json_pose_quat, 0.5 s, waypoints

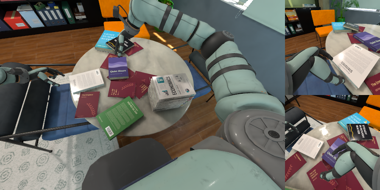R 573 -113 939, -43 52 -74, 87 3 -49, 41, tips 13 3 104, 13 75 105, 5 37 63. L 625 197 811, -29 -61 -73, -95 28 14, 40, tips 12 -3 105, 12 -75 105, 5 -37 62. Base. Head -24 49. Camera 170 -42 1262, 42 -26 -87, -39 -92 8
{"right": {"position": [0.573, -0.113, 0.939], "rotation": [0.362, -0.697, -0.618, -0.013], "gripper": 0.041, "thumb": [0.013, 0.003, 0.104], "index": [0.013, 0.075, 0.105], "middle": [0.005, 0.037, 0.063]}, "left": {"position": [0.625, 0.197, 0.811], "rotation": [0.327, 0.578, -0.730, 0.161], "gripper": 0.040, "thumb": [0.012, -0.003, 0.105], "index": [0.012, -0.075, 0.105], "middle": [0.005, -0.037, 0.062]}, "base": [0.000, 0.000, 0.000], "head": [-0.410, 0.852]}

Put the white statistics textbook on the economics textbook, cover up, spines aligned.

{"right": {"position": [0.632, -0.028, 0.832], "rotation": [0.386, -0.655, -0.649, 0.017], "gripper": 0.042, "index": [0.012, 0.076, 0.105]}, "left": {"position": [0.625, 0.197, 0.812], "rotation": [0.328, 0.578, -0.730, 0.162]}, "head": [-0.409, 0.851]}
